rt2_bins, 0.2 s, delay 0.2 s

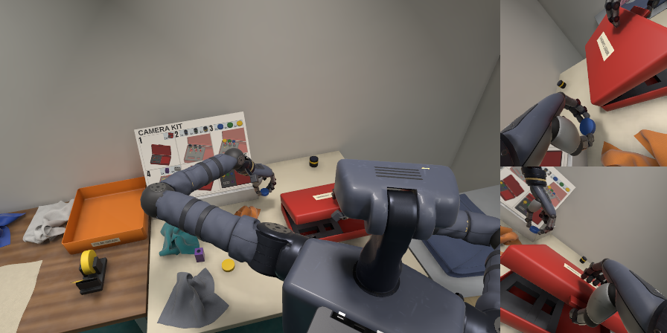R 446 167 154, 25 23 -94, 70 63 34, 60, tips 15 9 124, 21 84 125, 4 84 125, -13 85 121, -27 87 109. L 437 454 112, 0 1 -100, -87 49 0, 27, tips 15 -24 124, 24 -66 125, 6 -66 125, -10 -43 56, -22 -42 51. Base. Camera -319 5 977, 64 43 -64, 51 -86 -7

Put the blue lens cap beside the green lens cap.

0 128 128 128 128 128 128 101 128 128 128 128 128 128 128 128 128 128 128 128 128 128 128 96 122 121 127 127 104 223 128 128 128 128 128 128 128 128 128 128 128 128 128 128 128 128 128 128
